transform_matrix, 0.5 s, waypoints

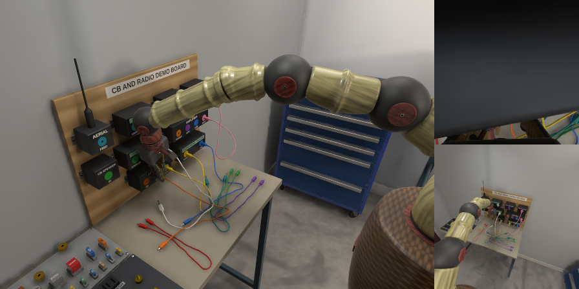R 846 229 114, 21 -25 -94, 10 -96 28, 10. Camera 157 736 743, 55 -66 -52, -77 -64 1
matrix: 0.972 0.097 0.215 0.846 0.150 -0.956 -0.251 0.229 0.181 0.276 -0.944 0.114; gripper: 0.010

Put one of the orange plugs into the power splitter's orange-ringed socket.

matrix: 0.971 0.095 0.219 0.846 0.150 -0.958 -0.247 0.229 0.186 0.272 -0.944 0.113; gripper: 0.023
